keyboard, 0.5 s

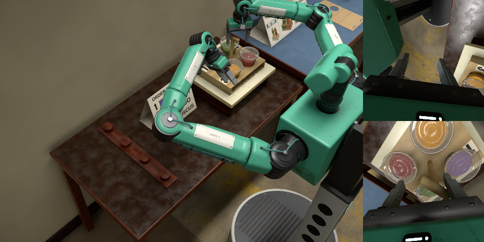R 269 1217 1519, 0 100 0, -99 0 -17, 80. L 199 1138 1169, 58 79 -18, -44 50 74, 59. Base. Camera 1526, 0 77 64, 100 0 0

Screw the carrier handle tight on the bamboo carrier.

R> a19 f18 s8 q4
